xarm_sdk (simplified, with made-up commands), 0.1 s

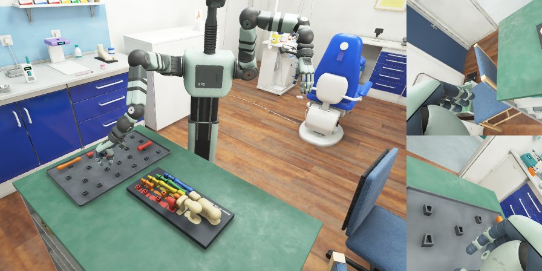R 544 -458 92, 12 1 -99, 8 -100 0, 13, tips 12 22 104, 13 57 106, 5 37 62, -8 34 55. L 436 352 428, 0 0 -100, -100 0 0, 81, tips 13 10 103, 18 -89 104, 3 -89 105, -11 -90 102. Base. Camera 1403 -106 796, -84 6 -54, 4 100 5
right.set_servo_cartesian([543.9, -458.2, 92.0, 179.8, -6.8, 4.8])
right.set_gripper_position(133)
right.move_thumb(12.3, 21.6, 104.4)
right.move_index(12.9, 57.0, 105.7)
right.move_middle(4.8, 36.7, 62.2)
right.move_ring(-8.4, 34.1, 55.3)
left.set_servo_cartesian([435.7, 352.5, 428.4, 179.9, 0.0, -90.0])
left.set_gripper_position(850)
left.move_thumb(12.6, 10.3, 103.3)
left.move_index(17.7, -89.0, 104.3)
left.move_middle(3.4, -89.5, 105.3)
left.move_ring(-10.5, -90.1, 102.1)
base.move(0.0, 0.0, 0.0)

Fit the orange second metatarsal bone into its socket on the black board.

right.set_servo_cartesian([528.3, -497.4, 91.6, 179.9, -7.8, -4.7])
right.set_gripper_position(135)
right.move_thumb(12.4, 21.6, 104.4)
right.move_index(12.7, 57.2, 105.7)
right.move_middle(4.7, 36.8, 62.2)
right.move_ring(-8.4, 34.1, 55.4)
left.set_servo_cartesian([435.7, 352.3, 428.5, 179.9, 0.0, -90.0])
base.move(-0.1, -0.1, 0.0)
